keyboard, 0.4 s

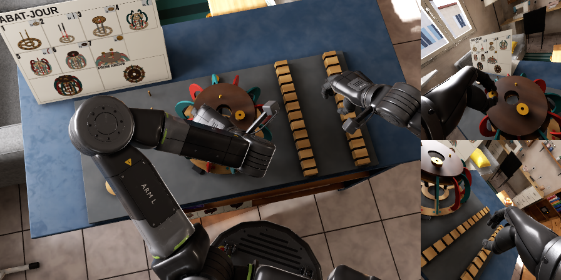R 309 955 364, 0 100 0, -53 0 85, 36, tips 15 22 124, 23 72 125, 6 72 125, -10 40 66, -21 39 60. L -4 933 314, -2 94 35, 84 21 -50, 14, tips 14 -30 124, 24 -55 124, 6 -62 126, -10 -43 56, -22 -42 51. Base. Camera 1165, -1 96 27, 100 1 0

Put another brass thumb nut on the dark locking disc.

L> d1 f3 w1 x13
